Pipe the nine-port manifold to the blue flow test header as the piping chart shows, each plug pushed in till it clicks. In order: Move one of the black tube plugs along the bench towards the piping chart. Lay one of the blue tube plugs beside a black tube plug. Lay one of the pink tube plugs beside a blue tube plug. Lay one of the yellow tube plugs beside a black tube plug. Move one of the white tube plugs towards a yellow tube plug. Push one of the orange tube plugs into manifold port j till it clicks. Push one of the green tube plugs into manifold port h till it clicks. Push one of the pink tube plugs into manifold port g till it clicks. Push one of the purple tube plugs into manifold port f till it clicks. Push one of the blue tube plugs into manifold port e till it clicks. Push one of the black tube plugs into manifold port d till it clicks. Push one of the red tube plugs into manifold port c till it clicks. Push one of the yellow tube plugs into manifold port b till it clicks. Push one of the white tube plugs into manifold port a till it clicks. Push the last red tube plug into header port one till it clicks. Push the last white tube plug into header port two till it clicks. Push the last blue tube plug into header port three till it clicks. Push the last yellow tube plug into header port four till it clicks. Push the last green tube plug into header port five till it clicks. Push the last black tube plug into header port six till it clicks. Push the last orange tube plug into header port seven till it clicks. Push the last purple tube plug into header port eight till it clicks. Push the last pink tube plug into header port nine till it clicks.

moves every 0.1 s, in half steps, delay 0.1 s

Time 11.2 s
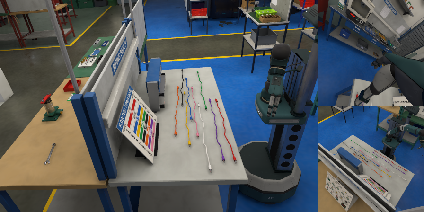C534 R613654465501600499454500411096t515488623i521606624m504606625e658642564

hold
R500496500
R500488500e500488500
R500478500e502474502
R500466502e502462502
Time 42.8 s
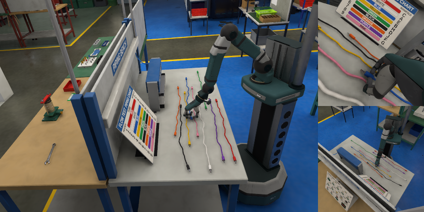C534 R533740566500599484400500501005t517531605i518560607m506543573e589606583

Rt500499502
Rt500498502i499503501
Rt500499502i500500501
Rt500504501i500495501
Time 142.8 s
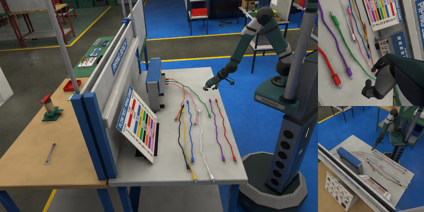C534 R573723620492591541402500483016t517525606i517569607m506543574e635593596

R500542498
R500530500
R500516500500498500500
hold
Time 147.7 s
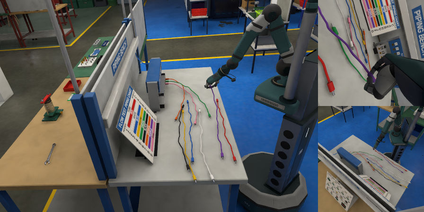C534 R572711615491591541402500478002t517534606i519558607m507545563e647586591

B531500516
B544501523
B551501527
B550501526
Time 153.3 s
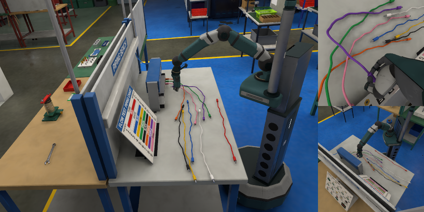C534 R508724644472574561511565425001t517535606i519558608m507545563e589619617

R490520499
Rt503515492i503485490
Rt503511494i502489493m500500499
Rt502508496i501492495
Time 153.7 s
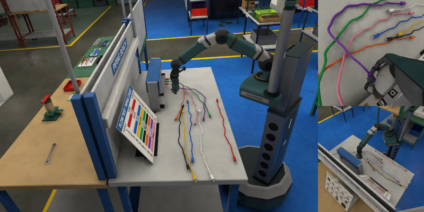C534 R506727644472574561512565425002t518535606i519558608m507545562e588621617

hold
hold
hold
R500500500
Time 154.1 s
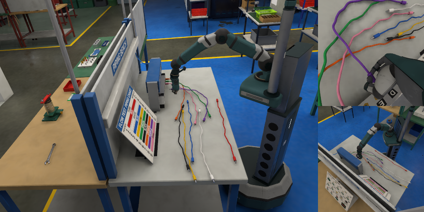C534 R506727644472574561511565425002t518535606i518558607m507545562e588621617

hold
hold
hold
R500500502
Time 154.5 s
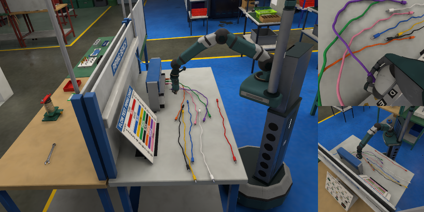C534 R506727644472574561511565425002t518535606i518558607m507545562e588621617

R497500514500502500500
R494498528500506502500
R491498546500510502500
R488500555500512502500
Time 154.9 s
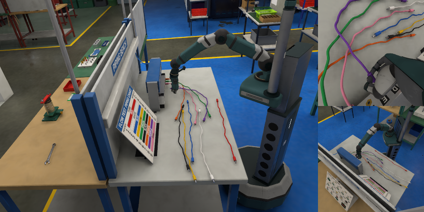C534 R505726650473574562508566425002t518535606i518558607m507545562e587623620

R485500551500510502500
R482500537500506502500
R481498521500504502500
R483498509
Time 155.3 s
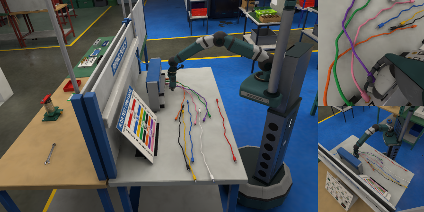C534 R501726658476574563503566425002t518535606i518558607m507545562e585629623

R490500501
hold
R500500500
hold
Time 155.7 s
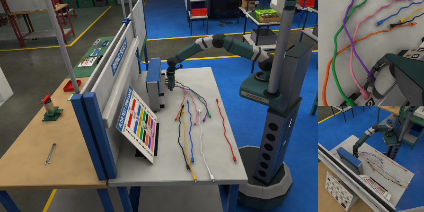C534 R500727658476574563503566425002t518535606i518558607m507545562e585630623

hold
hold
R498500498500498500500
R494500498
R492500497
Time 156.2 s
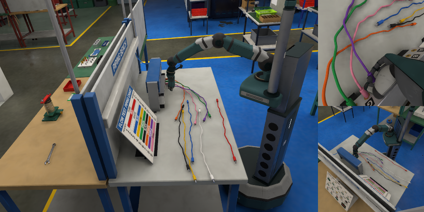C534 R500727658476574563503566425002t518535606i518558607m507545562e584630623

R490498501500498500500
R490498503500494496500
R490498503500492494500
R488498501t501510496i502489494m500500501
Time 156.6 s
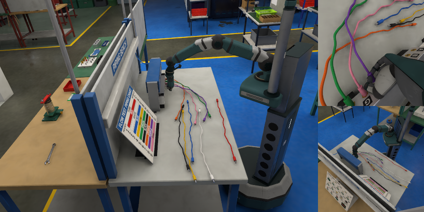C534 R498726658475574562508566425002t518535606i518558607m507545562e583633624

R490500501500498500500t502512494i503487492
Rt502514493i503486491
R496500502t502516492i504484490
Rt502518490i504483488
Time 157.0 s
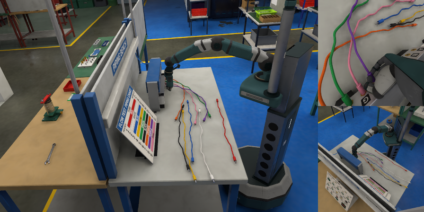C534 R497727658475574562509566425002t519535606i518558607m507545563e583635624

Ri504482488
R496498502
R492498501
R490498501
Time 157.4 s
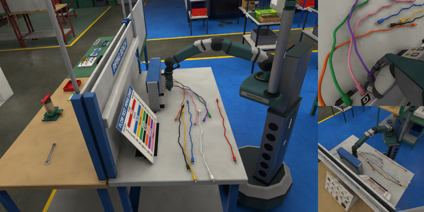C534 R496726658475574562509566425001t519535606i519558607m507545563e582636624

R488498501
R486496503
R482496503
R482496503
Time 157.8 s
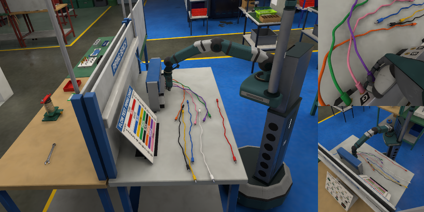C534 R495726658475574562509565425001t520536605i519558607m507545563e582638624

R480496503
R484498503
Rt500517489
hold
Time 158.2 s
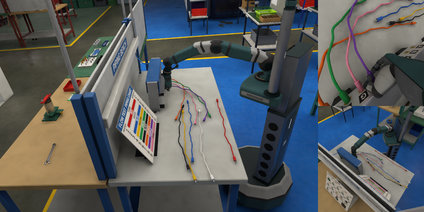C534 R494727658475574562509565425000t521536605i519558607m507545563e581640624

R488496501
R488496501
R490496501t499510495i502489494
R494496502t500501500i500498500
R498490496500500500500t500498500i500501500
R505478484500498500500t500496501i500503500
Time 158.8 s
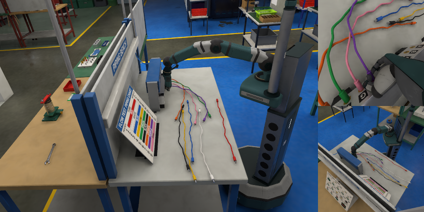C534 R493726658474574562509566425002t522536605i518560609m507545563e581638623

R518458475500498500500t498491500i499509498m500500502
R534434472500498500500t497491501m500498507
R540432471500504502500t497494501i499506500m500498508
R538450468497516508500t497497501m500499507
